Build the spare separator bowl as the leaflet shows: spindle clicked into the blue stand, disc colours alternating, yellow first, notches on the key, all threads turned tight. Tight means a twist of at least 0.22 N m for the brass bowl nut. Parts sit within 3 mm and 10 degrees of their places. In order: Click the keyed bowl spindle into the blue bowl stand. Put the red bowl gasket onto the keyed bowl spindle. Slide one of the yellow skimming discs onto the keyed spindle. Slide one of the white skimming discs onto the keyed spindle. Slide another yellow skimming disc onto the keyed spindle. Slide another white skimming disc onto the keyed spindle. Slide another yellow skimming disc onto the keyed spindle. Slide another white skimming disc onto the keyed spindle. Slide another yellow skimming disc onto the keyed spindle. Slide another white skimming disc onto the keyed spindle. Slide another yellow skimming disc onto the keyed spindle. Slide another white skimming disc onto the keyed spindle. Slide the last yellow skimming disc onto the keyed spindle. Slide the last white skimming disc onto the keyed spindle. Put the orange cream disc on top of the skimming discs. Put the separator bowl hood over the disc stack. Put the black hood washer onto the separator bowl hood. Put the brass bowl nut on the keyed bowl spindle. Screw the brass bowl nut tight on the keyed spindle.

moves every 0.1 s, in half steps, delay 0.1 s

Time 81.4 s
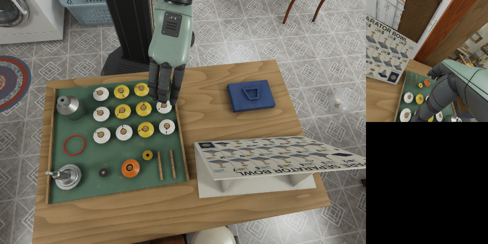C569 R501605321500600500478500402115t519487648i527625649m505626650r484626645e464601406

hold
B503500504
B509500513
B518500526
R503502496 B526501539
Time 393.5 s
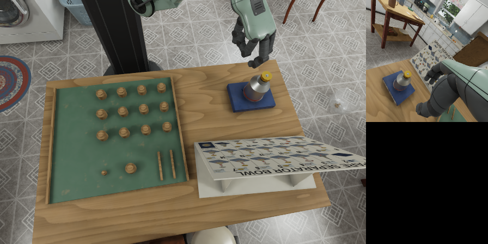C569 R551612350501600500553499415069t520512648i531600650m508600649r487548580e476615402

hold
hold
hold
hold
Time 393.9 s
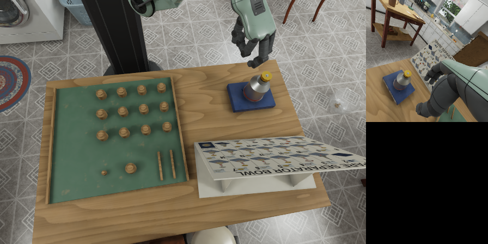C569 R551613350500600500553500415069t520512648i531600650m508600649r487548580e476614402

hold
hold
hold
hold
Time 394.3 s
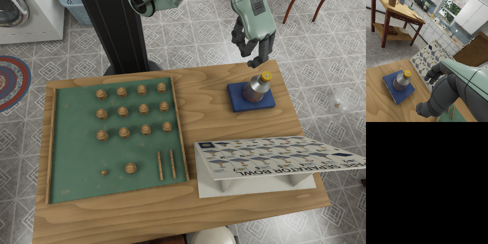C569 R551613350500600500553500415069t520512648i531600650m508600649r487548580e476614402

hold
hold
hold
hold
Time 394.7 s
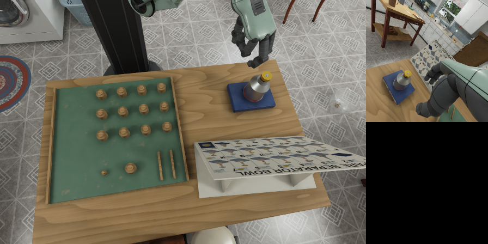C569 R551613350500600500553500415069t520512648i531600650m508600649r487548580e476614402

done
